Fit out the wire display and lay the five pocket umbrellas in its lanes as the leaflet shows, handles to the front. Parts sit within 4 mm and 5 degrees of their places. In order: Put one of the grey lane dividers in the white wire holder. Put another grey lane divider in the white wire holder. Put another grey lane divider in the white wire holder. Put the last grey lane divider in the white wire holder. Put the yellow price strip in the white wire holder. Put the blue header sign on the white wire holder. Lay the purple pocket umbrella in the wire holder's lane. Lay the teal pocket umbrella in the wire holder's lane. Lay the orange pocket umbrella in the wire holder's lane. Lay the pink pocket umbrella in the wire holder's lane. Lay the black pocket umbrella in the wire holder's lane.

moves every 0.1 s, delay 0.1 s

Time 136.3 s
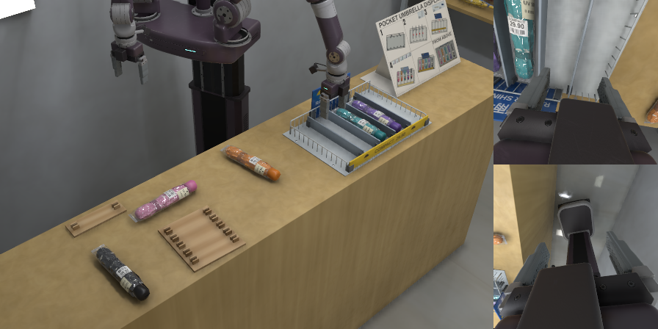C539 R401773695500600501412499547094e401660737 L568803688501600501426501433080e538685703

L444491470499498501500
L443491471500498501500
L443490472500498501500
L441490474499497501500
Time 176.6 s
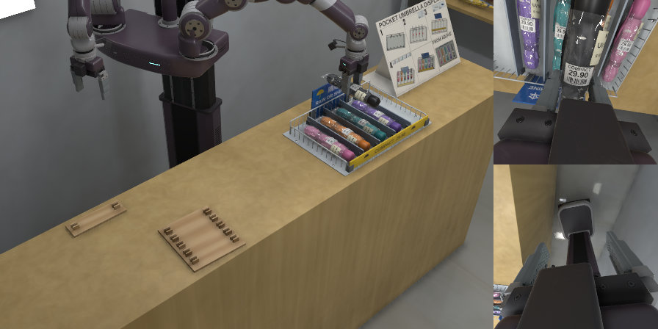C539 R376772675500600501412499547094e373660714 L590789704499600500424500435047e528696705

B439524501
B442522501
B445521501
B452519501
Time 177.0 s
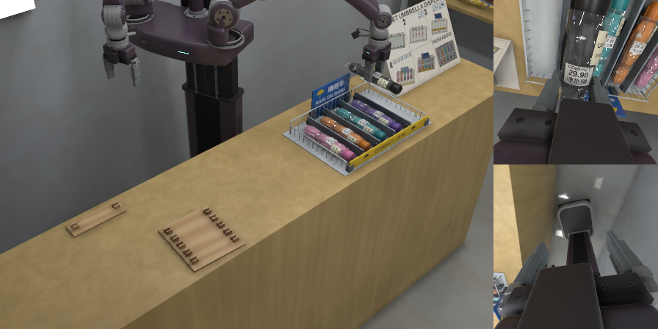C539 R398772694500600501412499547094e395660733 L611789723499600500424500435047e550696724

B457517501
B462514500
B471511500
B479509500
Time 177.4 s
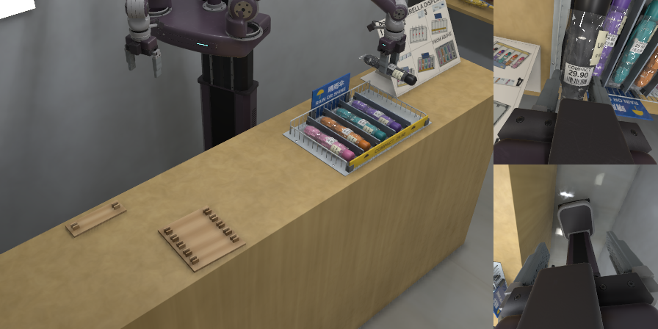C539 R412772706500600501411499546094e410660746 L626790736499600500424499435047e565695738

B487505500
B494502500
hold
hold
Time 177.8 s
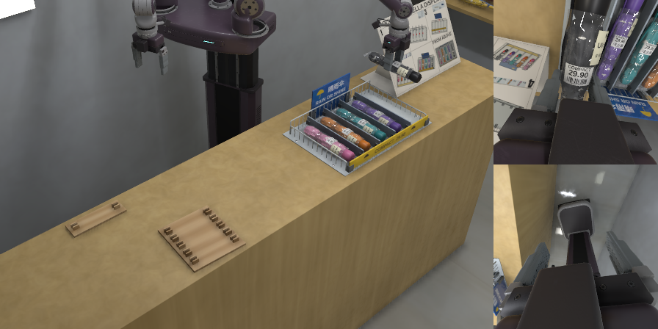C539 R416772709500600501411499546094e415660751 L630789739499600500424500435047e570695742

hold
hold
hold
hold
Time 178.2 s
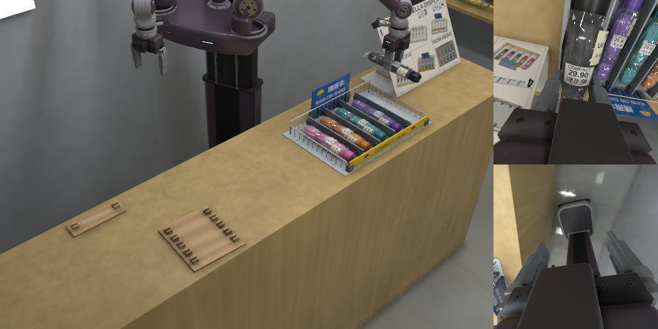C539 R416772709500600501411499546094e416660751 L629789739499600500424500435047e571696742

hold
hold
L499507494
L500517489500501500500
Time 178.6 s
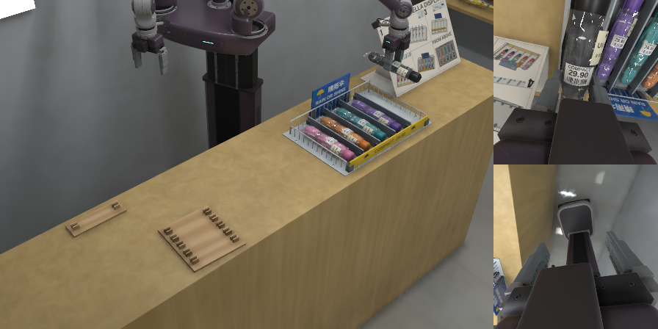C539 R416772709500600501411499546094e416660751 L629789739500600500424500435047e571696742

L501528485
L501534483500501499500
L500537486500501499500
L499535491
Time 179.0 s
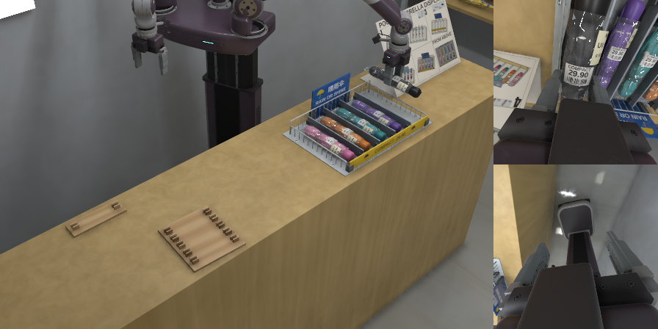C539 R416772709500600501411499546094e416660751 L630803732499600501423500436047e573704739

L499534496
L499532499
L499527500
L499520501
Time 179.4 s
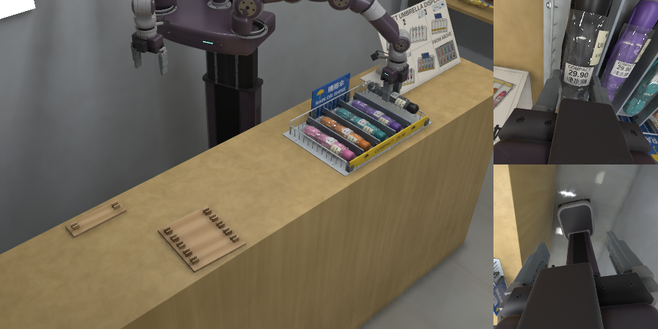C539 R416772709500600501411500546094e416660751 L630818731499600501423500436047e576717737

L499510501
hold
L498498500500501500500
hold
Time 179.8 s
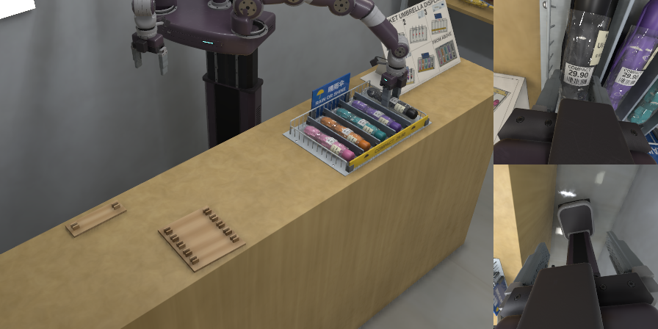C539 R416772709500600501411499546094e416660751 L630822731500600500423500436047e577722737

hold
L500503501
L501508502
L500511501
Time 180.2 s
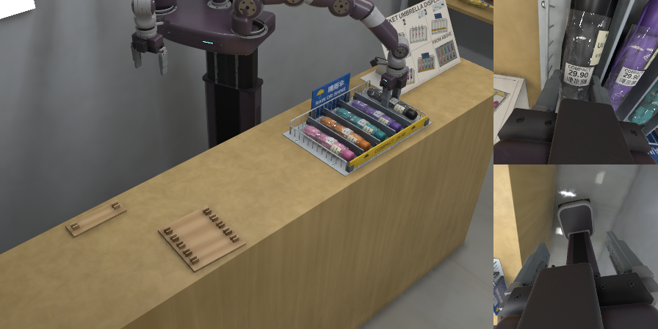C539 R416772709500600501411499546094e416660751 L630824731499600500422500437047e577723737

L500510501
L499508500
L499504500
hold
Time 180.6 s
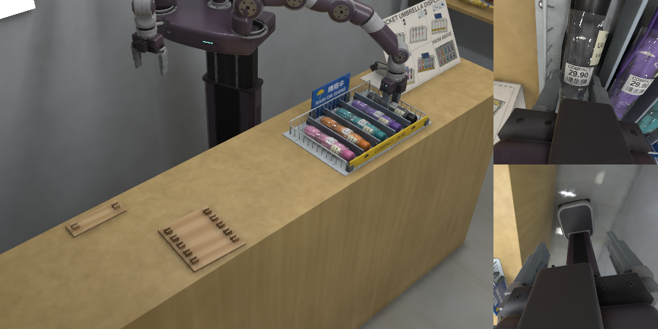C539 R416772709500600501411499546094e416660751 L631828731499600500422500437047e577728737

L498501501500500500510
L498501501500500500506
hold
hold
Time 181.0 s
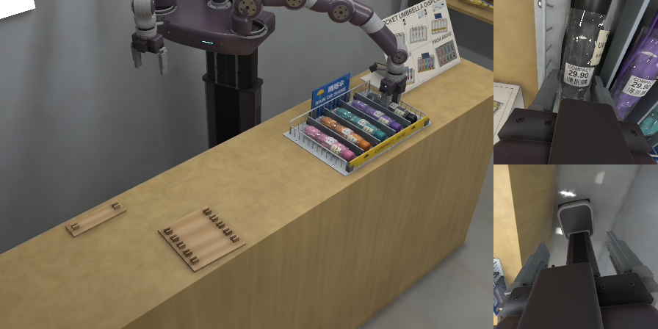C539 R416773709500600501411499546094e416660751 L631829731500600500422500437053e577729737

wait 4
L498499500
hold
hold
hold
L499487500
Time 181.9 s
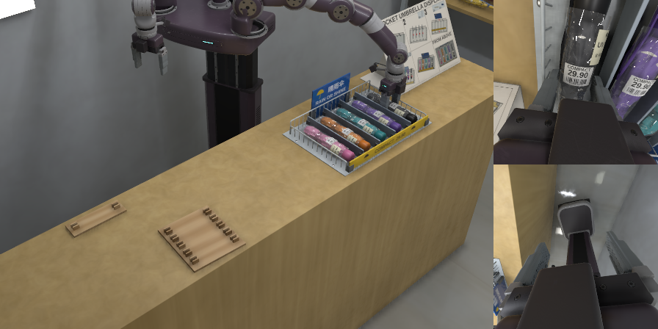C539 R416772709500600501411499546094e416660751 L631829731500600500422500437053e577728737

L499474500
L499462500
L498456501
L498453501
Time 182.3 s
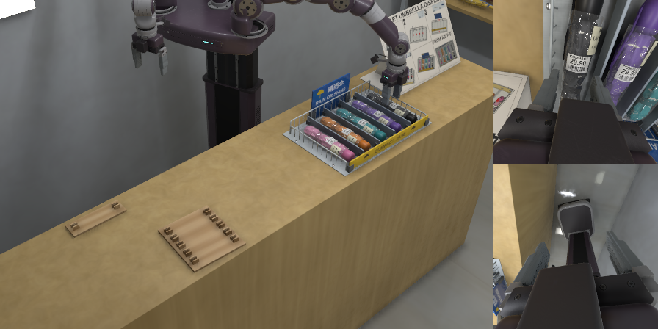C539 R416772709500600501411499546094e416660751 L631817731500600500422500437053e576719737

L497453500500500501540
L491455498500500501540
L483459495500500501523
L472466492
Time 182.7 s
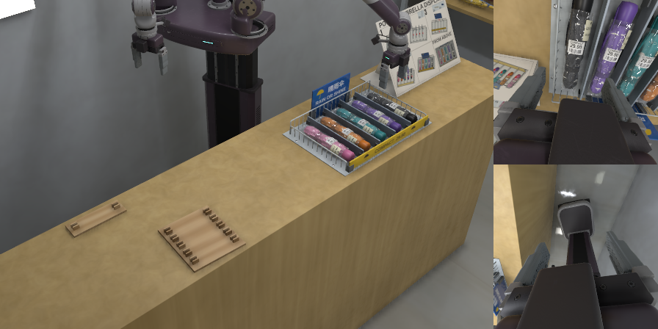C539 R416772709500600501411499546094e416660751 L628798731500600500422500437094e573703738

L463475490
L458481488
L457484488
L457486488
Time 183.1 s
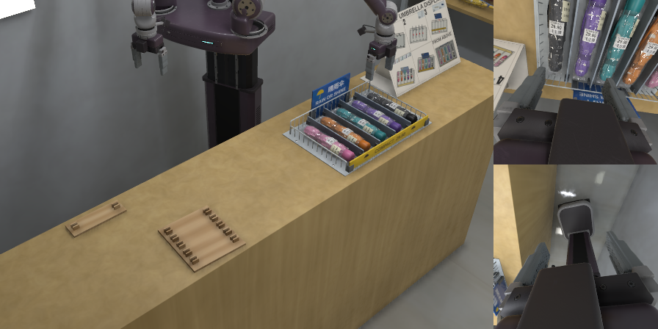C539 R416773709500600501411499546094e416660751 L613788727500600500422500437094e563686736

L456486488
L457486488
L459486489
L465489491
